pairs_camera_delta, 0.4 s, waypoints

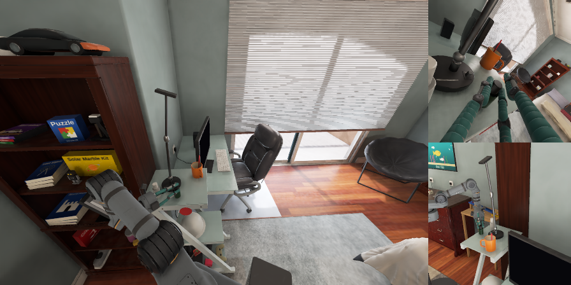R -228 268 866, 64 -25 72, 23 -84 -49, 31. Base. Camera 753, 0 -87 -50

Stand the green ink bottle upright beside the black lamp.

position x=+0 y=+6 z=+3 rotation rx=-0.1 ry=-0.1 rz=+0.0 grip=-10 | base forward=+0 left=+0 turn_left=+0.0
